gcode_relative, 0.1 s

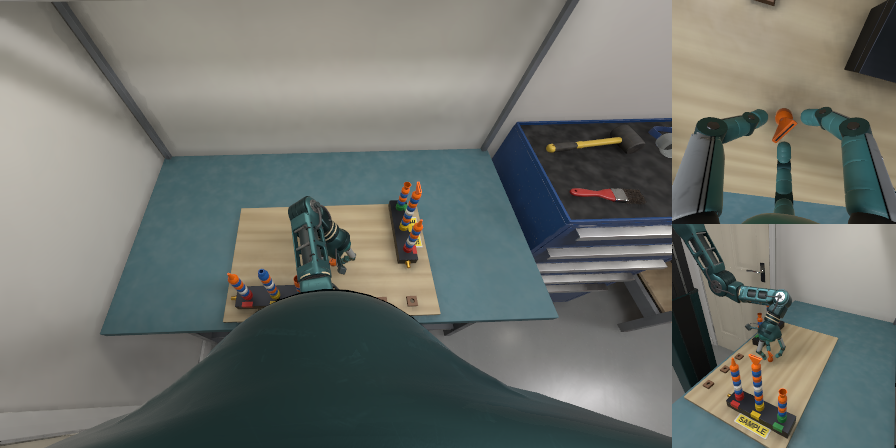R 461 -15 53, 0 0 -100, 31 95 0, 45, tips 0 -31 152, 27 16 152, -27 15 152. Base. Camera 97 -4 867, 51 -3 -86, -5 -100 0

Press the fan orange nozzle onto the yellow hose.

G91 G1 X0.2 Y0.0 Z-6.0 A0.0 B0.0 C0.0 S25.8
M100 (thumb) 0.0 3.8 0.0
M100 (index) -2.2 -1.3 0.1
M100 (middle) 2.6 -1.5 0.1
